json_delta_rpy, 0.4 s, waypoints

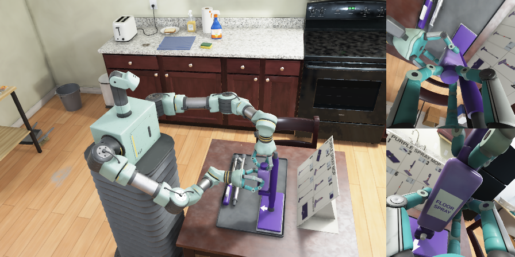R 633 165 998, 97 23 2, 23 -97 1, 39, tips 0 -46 145, 8 17 139, -2 17 138. L 630 183 1084, 0 0 -100, 28 96 0, 28, tips 0 19 144, 18 -15 145, -24 -7 146. Base. Camera 941 -944 2166, -41 69 -59, 89 46 -8

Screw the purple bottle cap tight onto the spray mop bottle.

{"right": {"position": {"x": 0.0, "y": -0.2, "z": -0.7}, "rotation": {"roll": -0.2, "pitch": 0.0, "yaw": 0.2}, "grip": 0.31, "thumb": {"thumb_x": 0.0, "thumb_y": -5.1, "thumb_z": -0.2}, "index": {"index_x": 3.1, "index_y": 1.7, "index_z": 1.0}, "middle": {"middle_x": -3.1, "middle_y": 1.7, "middle_z": 0.6}}, "left": {"position": {"x": -1.0, "y": 1.3, "z": 9.1}, "rotation": {"roll": 0.1, "pitch": 0.1, "yaw": -0.4}, "grip": 0.24, "thumb": {"thumb_x": 0.0, "thumb_y": 4.0, "thumb_z": 0.5}, "index": {"index_x": 3.7, "index_y": -2.1, "index_z": 0.5}, "middle": {"middle_x": -3.1, "middle_y": -1.9, "middle_z": 0.4}}, "base": {"forward": 0.0, "left": 0.2, "turn_left": 0.0}}
